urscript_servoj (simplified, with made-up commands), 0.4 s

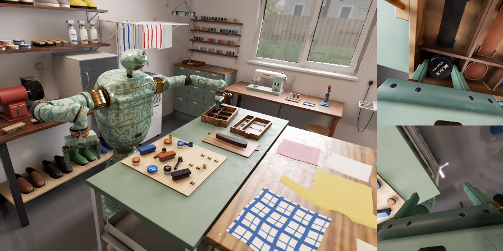R joints 131 81 -108 91 -131 128 -24, 432 -527 175, 1 0 -100, -21 -98 0, 110. L joints 85 91 -85 51 127 -99 2, 302 761 37, 0 0 -100, 22 -98 0, 54. Torso joints 286. Base. Camera 1270 -939 757, -54 73 -42, 78 62 7
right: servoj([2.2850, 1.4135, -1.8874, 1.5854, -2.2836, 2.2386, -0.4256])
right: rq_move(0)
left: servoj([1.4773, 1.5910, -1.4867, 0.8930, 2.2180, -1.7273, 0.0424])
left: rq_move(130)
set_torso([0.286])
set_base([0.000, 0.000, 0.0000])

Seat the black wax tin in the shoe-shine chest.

left: servoj([1.4552, 1.5878, -1.5048, 0.8899, 2.2249, -1.6838, 0.0196])
left: rq_move(153)
set_base([0.000, 0.000, 0.0001])
